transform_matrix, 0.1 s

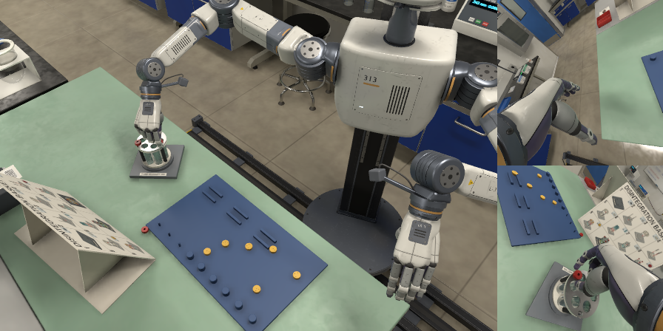R 347 -632 126, 1 0 -100, 97 25 1, 10, tips 6 30 124, 24 63 125, 7 45 66, -10 41 59, -21 41 53. L 608 112 230, 0 0 -100, -100 0 0, 96, tips 15 12 123, 21 -106 124, 4 -106 125, -13 -107 122, -28 -104 102. Base. Camera 1084 14 1008, -61 -28 -74, -37 93 -6
right matrix: -0.252 0.968 0.011 0.347 0.968 0.253 -0.003 -0.632 -0.006 0.010 -1.000 0.126; gripper: 0.010; thumb: 0.006 0.030 0.124; index: 0.024 0.063 0.125; middle: 0.007 0.045 0.066; ring: -0.010 0.041 0.059; little: -0.021 0.041 0.053
left matrix: 0.001 -1.000 -0.001 0.608 -1.000 -0.001 0.000 0.112 0.000 0.001 -1.000 0.230; gripper: 0.096; thumb: 0.015 0.012 0.123; index: 0.021 -0.106 0.124; middle: 0.004 -0.106 0.125; ring: -0.013 -0.107 0.122; little: -0.028 -0.104 0.102
base: 0.000 0.000 0.000

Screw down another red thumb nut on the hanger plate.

right matrix: -0.252 0.968 0.011 0.347 0.968 0.252 -0.004 -0.632 -0.006 0.010 -1.000 0.126; gripper: 0.000; thumb: 0.003 0.037 0.124; index: 0.028 0.056 0.125; middle: 0.007 0.044 0.067; ring: -0.010 0.041 0.060; little: -0.022 0.041 0.054
